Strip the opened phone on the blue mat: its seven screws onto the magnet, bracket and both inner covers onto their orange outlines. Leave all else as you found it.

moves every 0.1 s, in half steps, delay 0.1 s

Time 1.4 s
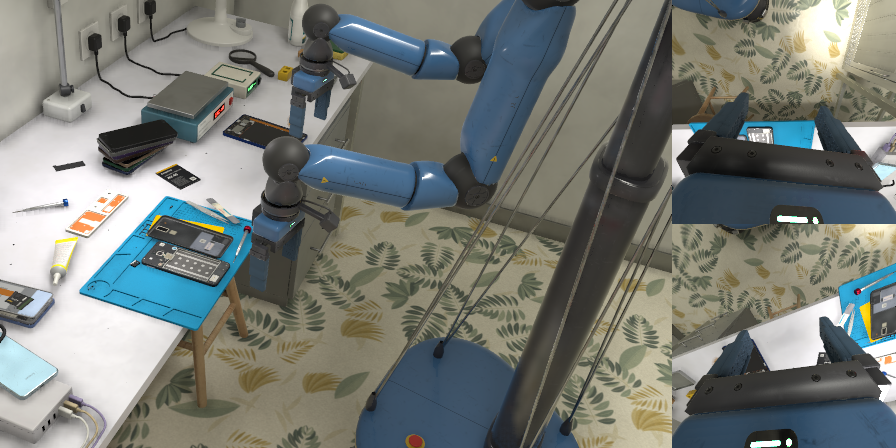C536 R514696612500600500452500412094e593649616 L504714509500600500452500412094e582663522

hold
B501502501
B505506502
B510512505
B515518507
B520524509
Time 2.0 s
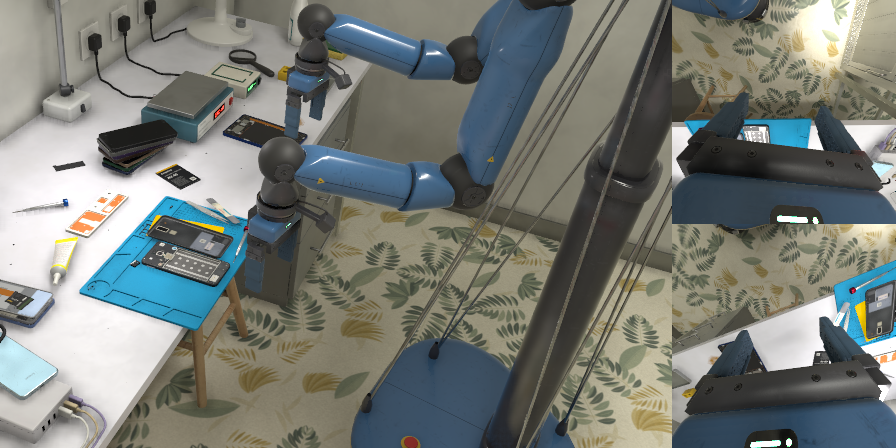C536 R510696610500600500453500412094e589649615 L501713506500600500453500412094e579663521

B524529511
B527533514
B530536515
B532539516
B534542517
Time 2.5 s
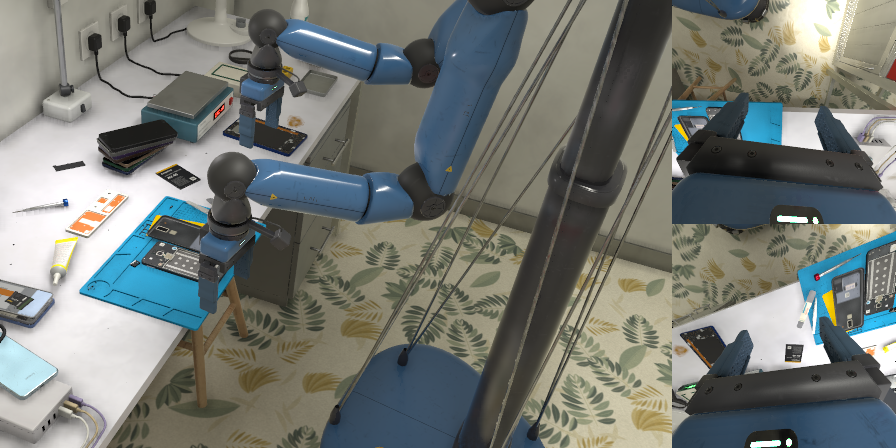C536 R486696595500600500457500410094e567649604 L482714491500600500457500410094e561663510

B535544517
B535544517
B535543517
B534542517
B533540516
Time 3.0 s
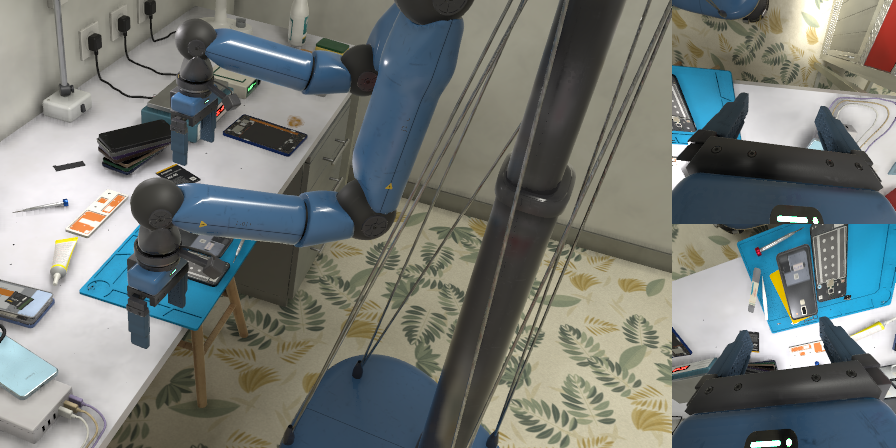C536 R452697570500600500464500407094e530649584 L456714466500600500464500407094e532663490

B530538515
B527534514
B524530512
B521525510
B517520508
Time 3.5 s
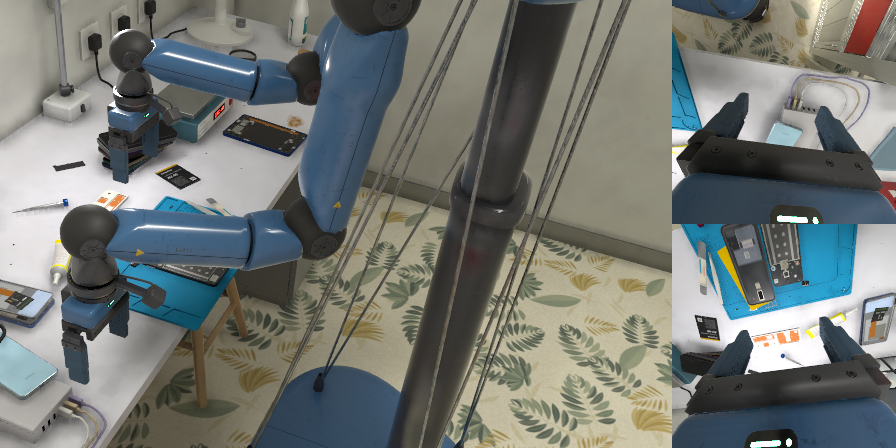C536 R432697553500600500468500405094e511649572 L441714449500600500468500405094e517663478

B512514506
B507508504
hold
hold
hold
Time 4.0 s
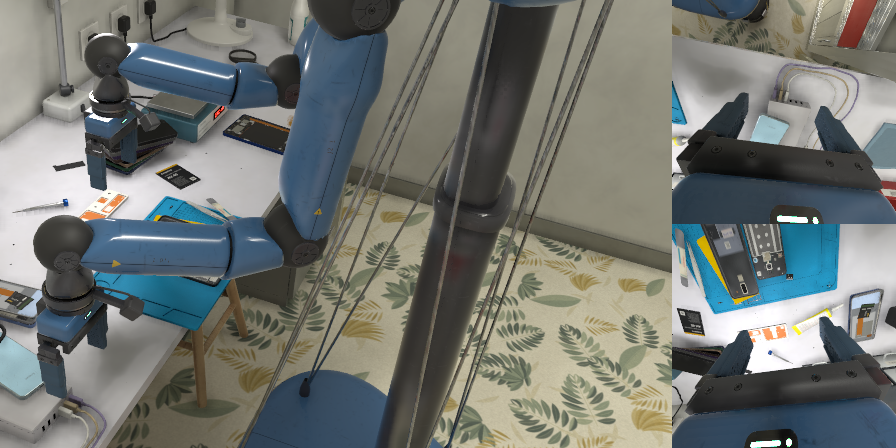C536 R426697547500600500470500405094e503649566 L436714444500600500470500405094e510663472

hold
hold
hold
hold
R502512500e500514500 L500512500e500514500
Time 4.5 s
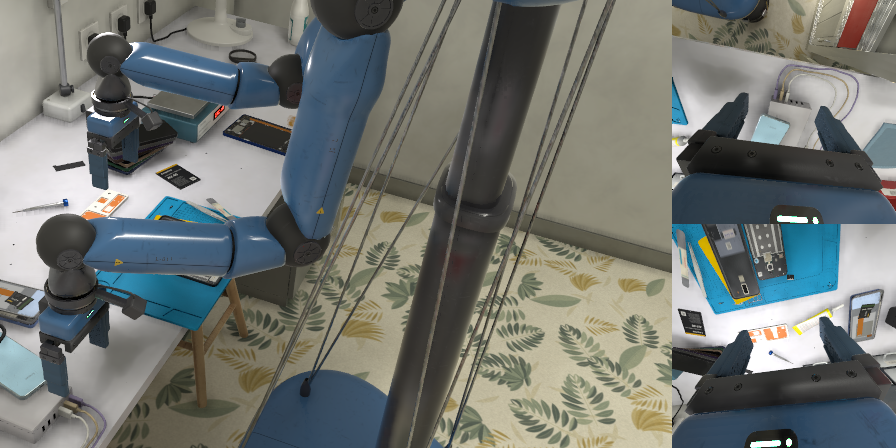C536 R426697547500600500470500405094e503649566 L436714444500600500470500405094e511663472

R502528502e500530500 L502528502e500530500
R502536502e500538500 L502536502e500538500
R498532500e500534500 L500532500e500534500
R498520498e500522500 L500520498e500522500
hold
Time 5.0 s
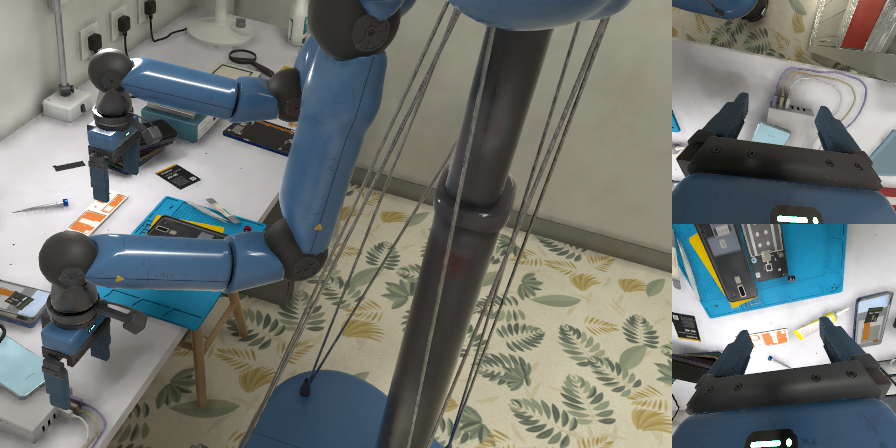C536 R426704548500600500470500405094e503656566 L436722444500600500470500405094e511670472

hold
hold
hold
hold
R520510501500484500460 L507500522506500498460
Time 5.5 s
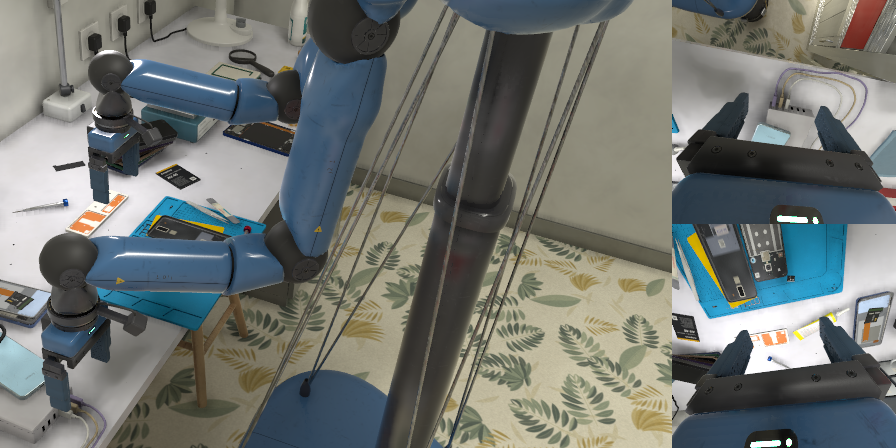C536 R426704547500600500470500405094e503657566 L436722444500600500470500405094e511671472

R540518502500466500460 L515500545514500495460
R562526502500450500460 L524496567520500495460
R578532503500436500500 L531494584524500495500
R586536505500430500460 L536494594528500492460
R588538503500428500460 L536490596527500490460
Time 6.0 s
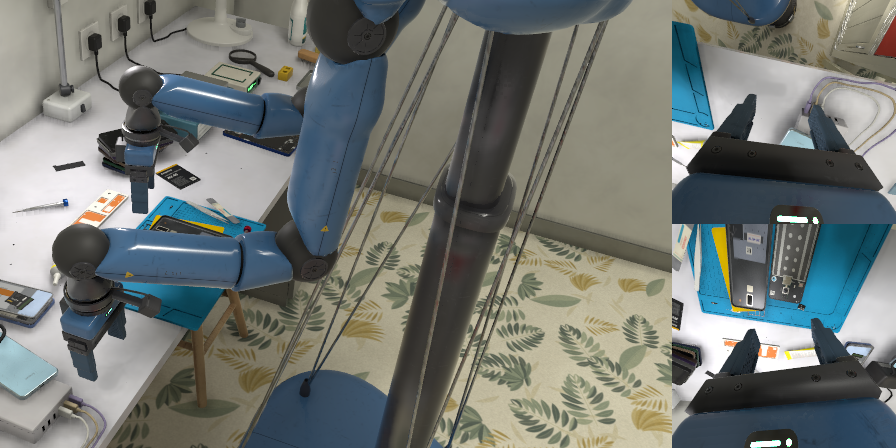C536 R441711548500600500513500401065e515663568 L442721460505599516470517406067e515672474

R588540503500426498460 L536486596527500490462
R586540503500426498460 L534482594529500490500
R586538503500426500461 L534480594529500490500
R586538503500428500500 L534478594530500492500
R584536503500430500500 L536478596530500492500
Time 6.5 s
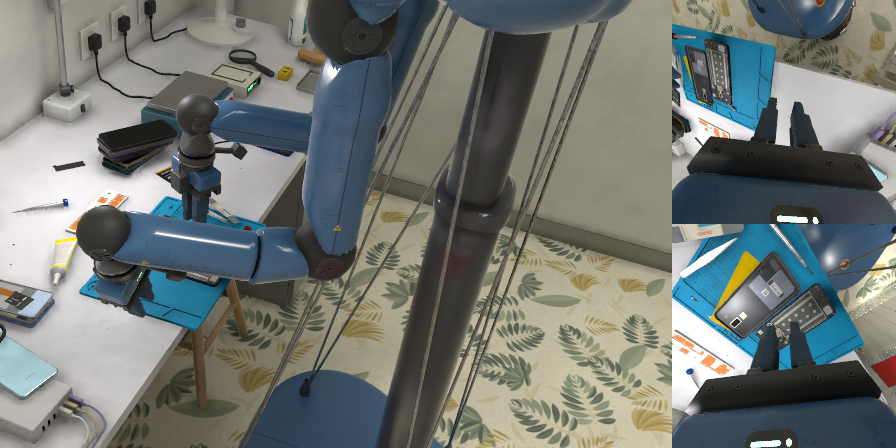C536 R465722549500600500574500433013e538671574 L452717486513590541473543414021e522672476

R576532504500436500500 L534478594530500492500
R562526502500446500500 L531480588527500490500
R550522501500458500500 L527480581526498492500
R536516500500470498500 L522484569522498493500
R522510501500480498500 L519486553518500495500
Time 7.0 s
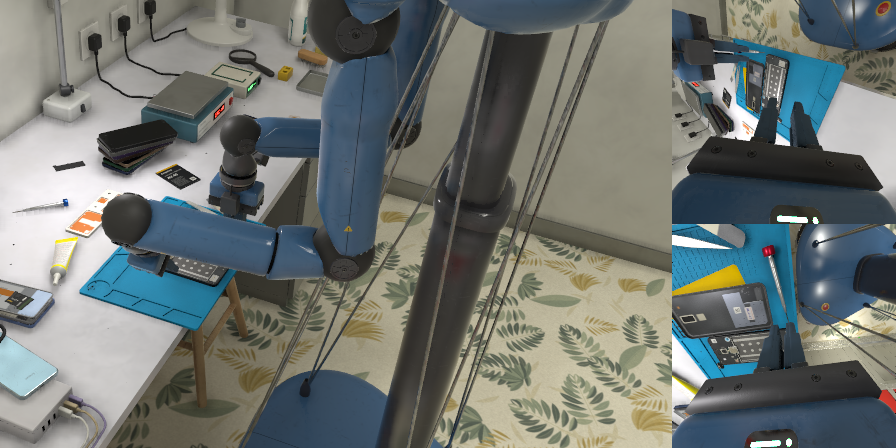C536 R483729549500600500598500478009e556672580 L461711510519577561477564427021e529671476

R510504501 L512490537514500497500
R504500500500498500500 L508494526508500498500
R500500500 L505496512504500498500
hold
L500500500
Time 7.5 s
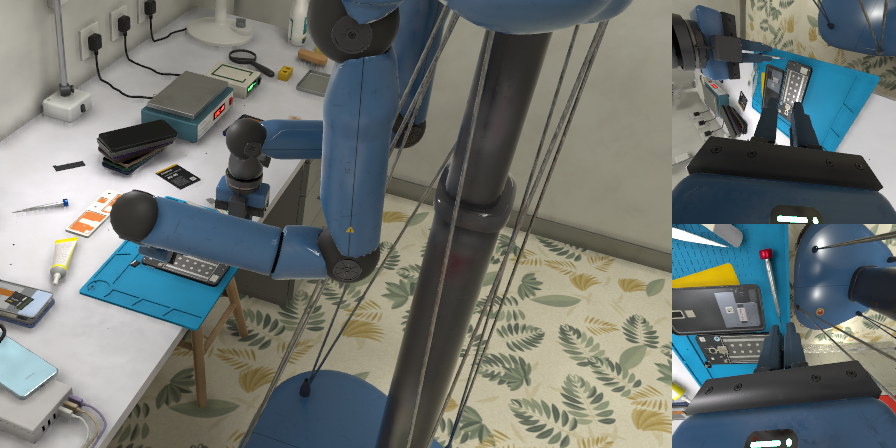C536 R485730549500600500599500484009e558672581 L463709518521571567479571432021e531671475

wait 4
R502498500
hold
hold
hold
R499510514500502500500
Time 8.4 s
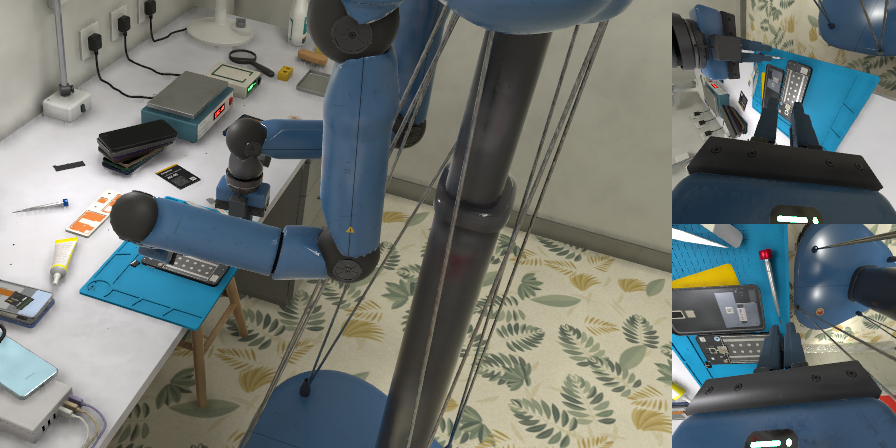C536 R485730549500600500599500484009e558672581 L463710518521571567479571432021e530671475

R498520528500504500500
R498520528500504500500
R497514522
R501508512500502500500
hold
